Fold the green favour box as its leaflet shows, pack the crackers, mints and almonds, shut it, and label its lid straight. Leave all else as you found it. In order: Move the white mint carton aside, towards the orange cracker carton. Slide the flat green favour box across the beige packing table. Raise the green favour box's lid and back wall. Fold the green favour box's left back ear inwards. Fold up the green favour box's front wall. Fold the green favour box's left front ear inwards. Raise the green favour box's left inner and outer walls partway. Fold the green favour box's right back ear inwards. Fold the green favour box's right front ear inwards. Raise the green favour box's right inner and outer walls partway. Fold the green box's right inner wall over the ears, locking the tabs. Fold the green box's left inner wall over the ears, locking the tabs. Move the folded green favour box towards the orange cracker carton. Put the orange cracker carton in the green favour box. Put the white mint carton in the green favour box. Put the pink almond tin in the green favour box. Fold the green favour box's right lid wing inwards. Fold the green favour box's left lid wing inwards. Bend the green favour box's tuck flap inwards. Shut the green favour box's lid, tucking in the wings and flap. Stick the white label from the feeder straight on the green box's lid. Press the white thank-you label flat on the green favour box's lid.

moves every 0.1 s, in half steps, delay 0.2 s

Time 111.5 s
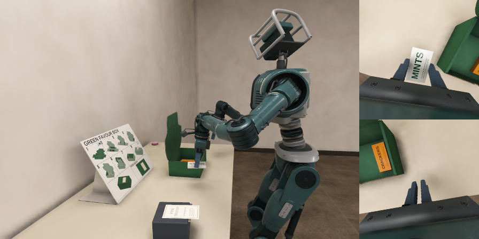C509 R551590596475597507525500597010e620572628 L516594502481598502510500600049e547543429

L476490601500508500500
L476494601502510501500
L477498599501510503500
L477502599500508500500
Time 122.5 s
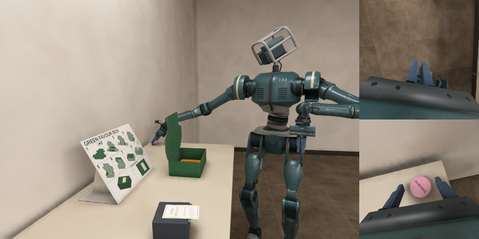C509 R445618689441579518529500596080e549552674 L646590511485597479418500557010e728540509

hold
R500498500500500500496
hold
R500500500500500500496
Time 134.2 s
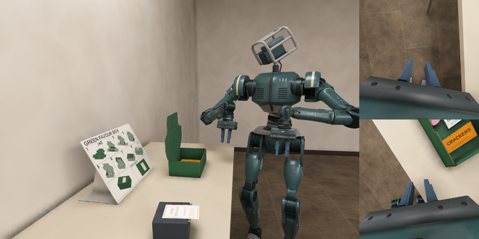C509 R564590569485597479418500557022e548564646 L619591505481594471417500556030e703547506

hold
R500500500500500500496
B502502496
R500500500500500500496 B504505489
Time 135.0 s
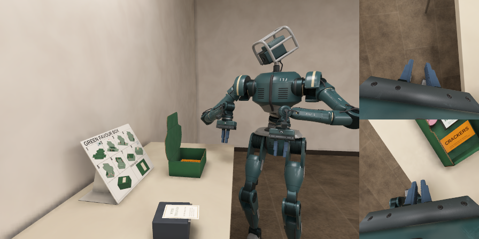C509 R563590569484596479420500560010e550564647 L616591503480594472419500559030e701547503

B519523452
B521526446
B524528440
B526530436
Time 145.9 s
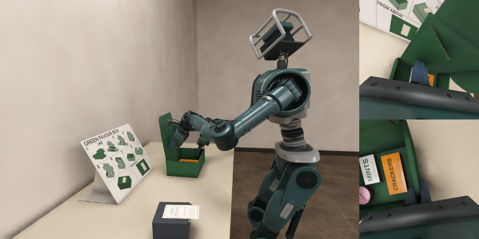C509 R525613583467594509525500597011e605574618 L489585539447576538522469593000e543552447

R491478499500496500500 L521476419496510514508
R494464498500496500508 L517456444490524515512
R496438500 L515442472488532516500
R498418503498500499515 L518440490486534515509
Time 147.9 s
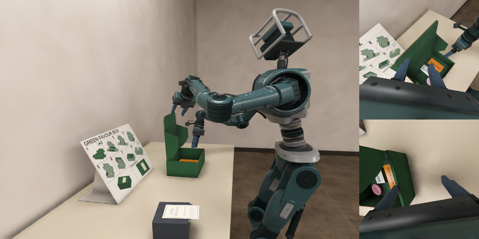C509 R521605598476594477522529593110e606569626 L495538545466574558594527521047e533521445

R502540501 L459490571486534515500
L451500578485532512503
R502538504 L447504580485532512500
L450506575488530511500
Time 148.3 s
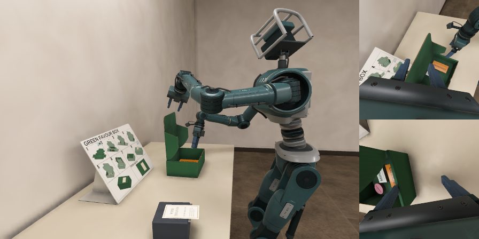C509 R521605598475593472520533592110e607569626 L489535560473577558593537495050e528517462

R502538504513502494500 L467506548493518507500
L485504516498506503500
L493502500
hold
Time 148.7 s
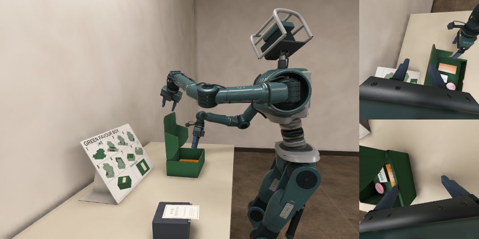C509 R521606598475592471520534592110e607569626 L483535570477579557589541479050e528514475

hold
hold
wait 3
L492506502
L489506502
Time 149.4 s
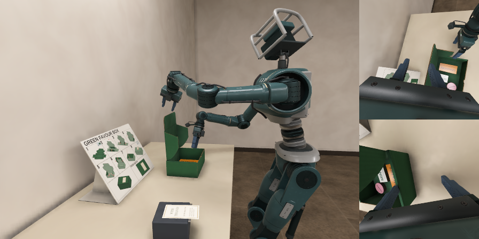C509 R521606598474592471520534592110e607569626 L483535570476579557589541479050e528514475

hold
L495504504
hold
hold
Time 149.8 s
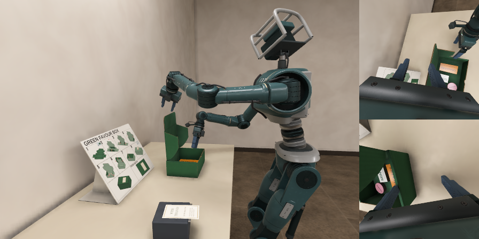C509 R521606598474592471520534592110e607569626 L482535570476579557589541479050e528514476

L505544503500502504496
L516578505502506508482e501540472
L519578503
L519576500497504498486
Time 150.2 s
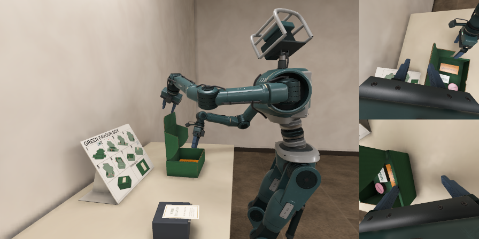C509 R521606598474592471520534592110e607569626 L484539571474576559586546479029e528517473

L511532502
L514514497499500497476
L512514496498500496500
L509516496498500496500
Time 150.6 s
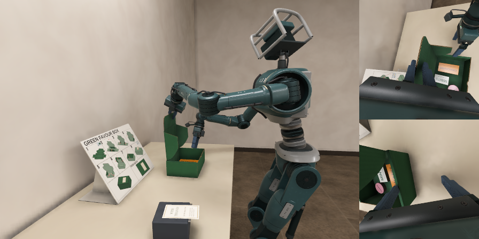C509 R521606598474592471520534592110e607569626 L488549570475577559586545477015e528522470

L501512498
L497508501501500503500
L496512500503498514500
L501516498506498528500
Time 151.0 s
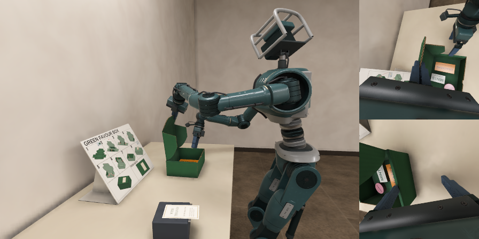C509 R521606598474592471520534592110e607569626 L491550570477578558587543476002e529523469

L505518496508500536500
L507518497508500536500
L505518496509500534500
L505518496509500534500
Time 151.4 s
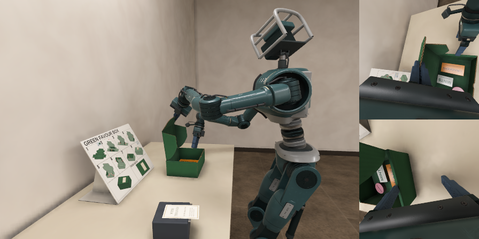C509 R521606598474592471520534592110e607569626 L493551569460567562575563480002e530526462

L504518498509500534500
L502520497507500533500
L501520498507500533500
L501520498507500533500
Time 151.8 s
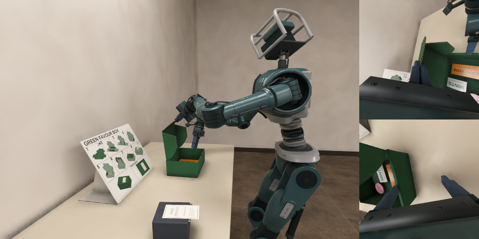C509 R521606598474592471520534592110e607569626 L495554568444550566556582485002e532534457

L502520497509500534500
L499520497509500534500
L497520498509500534500
L497520498507500533500e526546493
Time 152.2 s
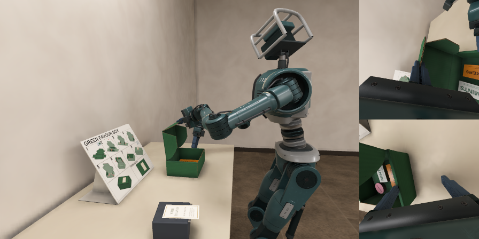C509 R521606598474592471520534592110e607569626 L497556568434530569533594492002e537545455

L497518498507500533500
L497518498509500534500
L495518497509500534500
L495518497507500533500
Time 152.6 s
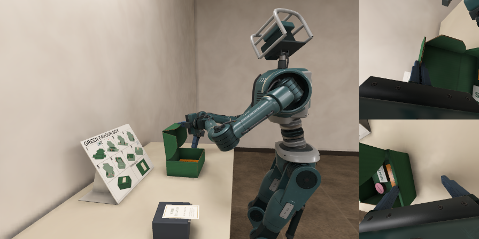C509 R521606598474592471520534592110e607569626 L498559568430510570512599497002e541553454

L494512498503500521500
hold
hold
hold
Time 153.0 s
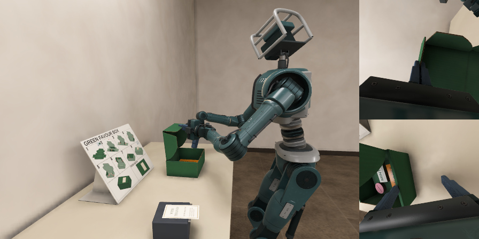C509 R521606598474592471520534592110e607569626 L499562568429494571493600502002e549563454

L491500499497500486510
L491496499493500470515
L493496500490500463500
L493498503489500462511
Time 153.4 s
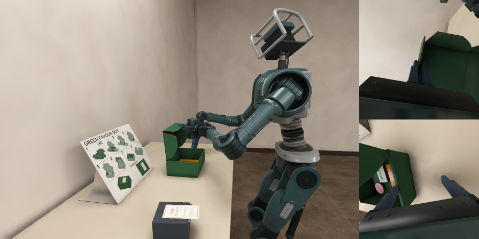C509 R521606598474592471520534592110e607569626 L498561567429499570500600501011e548561454

L493500503489500462500
L494500501490498463511
L496502502489498462500
L498504503489498462512
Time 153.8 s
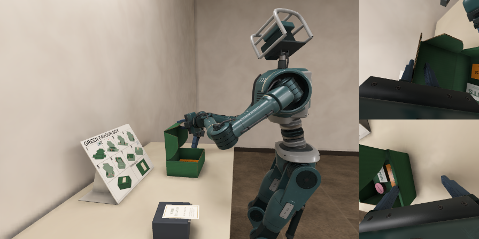C509 R521606598474592471520534592110e607569626 L498560567433526569530595492035e539549454

L496504502489496462500e474450514
L496506502489496462512
L496504502488496464500
L499504502488496464512
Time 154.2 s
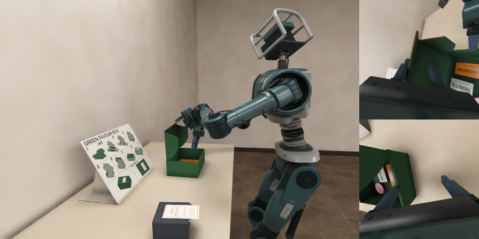C509 R521606598474592471520534592110e607569626 L498560567441549564554583486056e534539457

L496508502488496464500
L492514502486496463511
L491516504486498463500
L491516504485498464511
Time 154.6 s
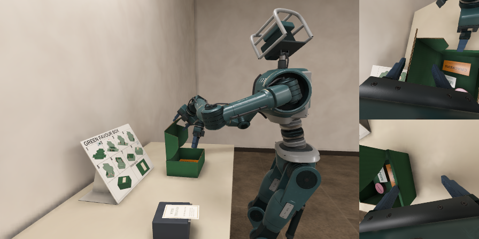C509 R521606598474592471520534592110e607569626 L497561568455568557574565480076e531532462

L493514503485496464500
L496514502485496464513
L506514499485496464500
L517514496485498464514
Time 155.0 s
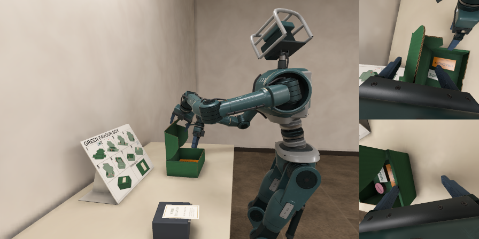C509 R521606598474592471520534592110e607569626 L497563568471582549586545477091e530529468

L522512495484498466500
L529512492484498466500
L551510487485498471500e499492509
L574510481486500477500
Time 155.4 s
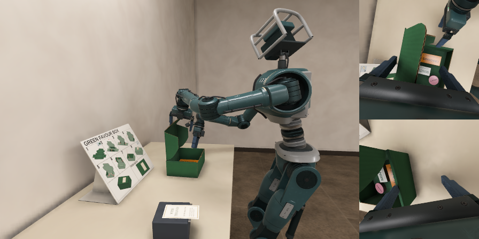C509 R521606598474592471520534592110e607569626 L502565567495593537595515475110e530527476

L586520477486500481500
L585534478487500483500
L579550479485500486500
L568558482486500489487
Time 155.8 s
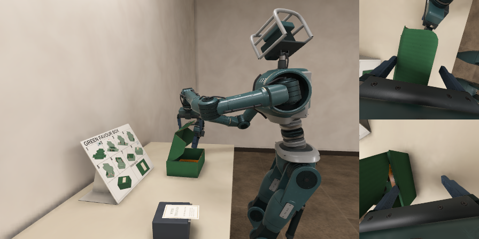C509 R521606598474592471520534592110e607569626 L519568562508596528597500474110e530529474

L548560488484500492500
L528556494484502495472
L506540499489502498500
L492526502493500500474
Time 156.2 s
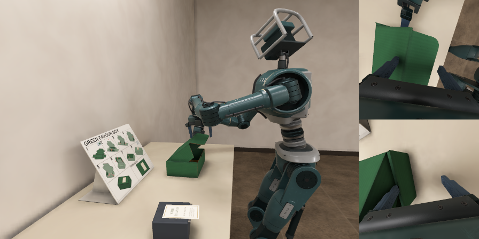C509 R521606598474592471520534592110e607569626 L530578559512597519596493475096e531533474

L482514505496500502500
L480510506500500504489
L482510505504500517500e496490495
L486512503505500529500e496490488
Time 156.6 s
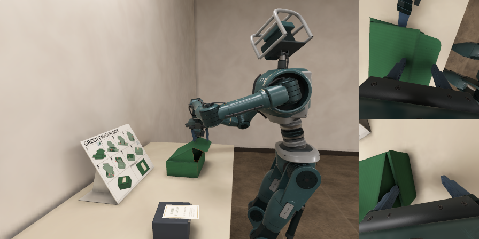C509 R521606598474592471520534592110e607569626 L528583560510598515596494474063e531534477

L489510502505500537500
L491510504505500537495
L488508504504498538500
L485508505504498538496
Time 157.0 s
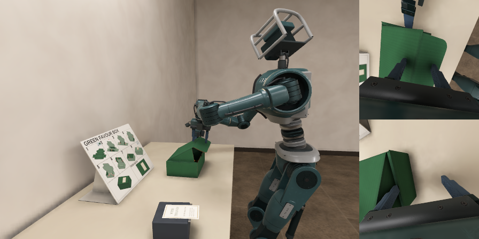C509 R521606598474592471520534592110e607569626 L527584560490598518596515475059e531533475

L483506504502498537500
L482504505504498535495
L481504504502496537500
L481504504501496539496
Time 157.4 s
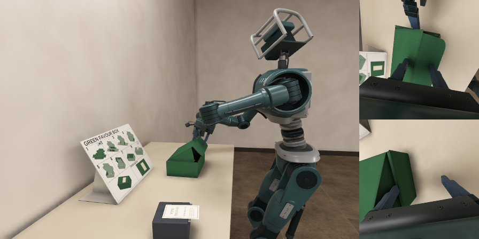C509 R521606598474592471520534592110e607569626 L525585561460589521587544477050e531532475

L481506504501494539500
L481506504504494538495
L481508504504494538500
L483508504502494537500
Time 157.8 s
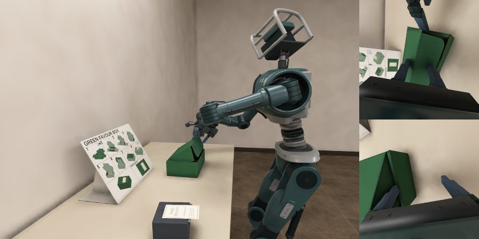C509 R521606598474592471520534592110e607569626 L522585561437575521572566481042e532534479

L486508503499496523500
hold
L492506502500500500500
hold
